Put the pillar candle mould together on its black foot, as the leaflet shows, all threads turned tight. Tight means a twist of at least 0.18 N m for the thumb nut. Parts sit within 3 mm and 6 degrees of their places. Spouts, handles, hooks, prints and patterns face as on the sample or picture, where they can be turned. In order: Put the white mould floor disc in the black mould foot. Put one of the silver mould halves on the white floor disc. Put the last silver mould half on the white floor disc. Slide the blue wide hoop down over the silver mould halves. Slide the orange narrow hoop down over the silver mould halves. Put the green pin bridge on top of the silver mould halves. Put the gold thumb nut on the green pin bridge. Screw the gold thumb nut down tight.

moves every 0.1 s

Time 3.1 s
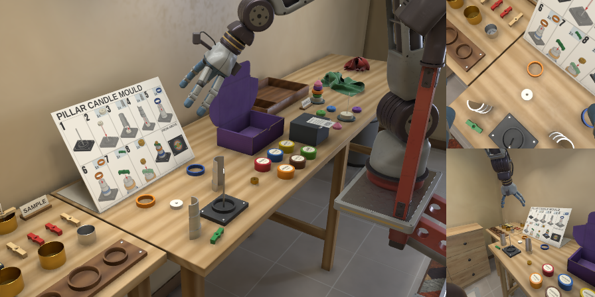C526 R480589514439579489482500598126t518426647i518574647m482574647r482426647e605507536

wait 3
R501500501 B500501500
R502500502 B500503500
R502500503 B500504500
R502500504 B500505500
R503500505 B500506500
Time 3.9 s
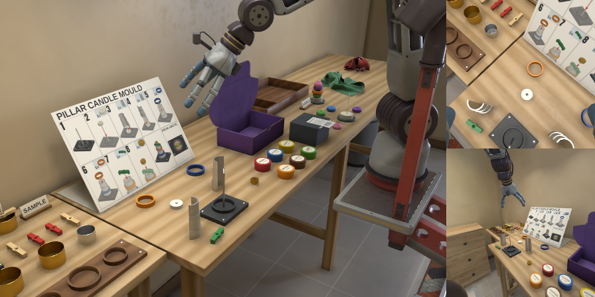C526 R480589514439579489482500598126t518426647i518574647m482574647r482426647e605507536

R504500505 B500507500
R505500506 B500507500
R505500507 B500508500
R505500508 B500509500
R506500508 B500510500
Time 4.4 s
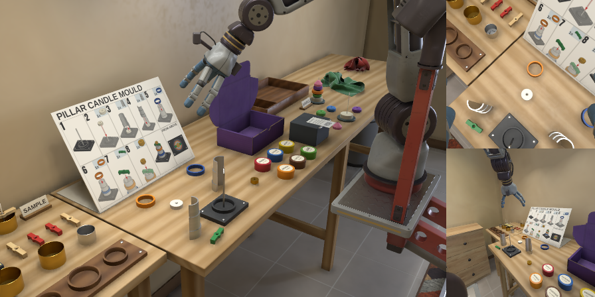C526 R480589514439579489482500598126t518426647i518574647m482574647r482426647e606506533

R507500509 B500511500
R507500510 B500512500
R507500510 B500513500
R507500511 B500513500
R508500512 B500514500
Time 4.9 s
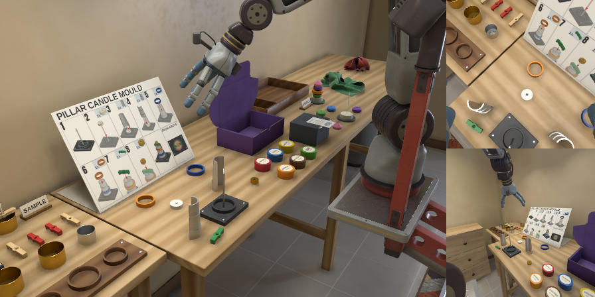C526 R480589514439579489482500598126t518426647i518574647m482574647r482426647e606506529

R509500512 B500515500
R509500512 B500515500
R509500513 B500515500
R509500513 B500516500
R509500513 B500517500
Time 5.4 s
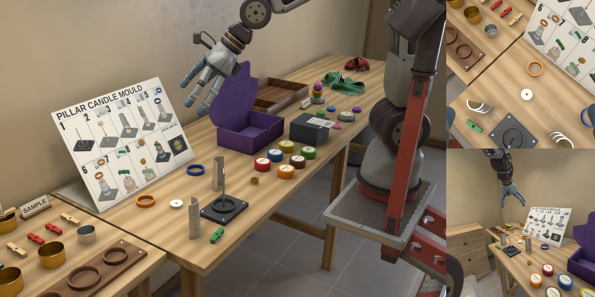C526 R480589514439579489482500598126t518426647i518574647m482574647r482426647e606505523

R510500513 B500517500
R510500514 B499517500
R510500514 B499517500
R510500514 B500517500
R510501515 B501518500
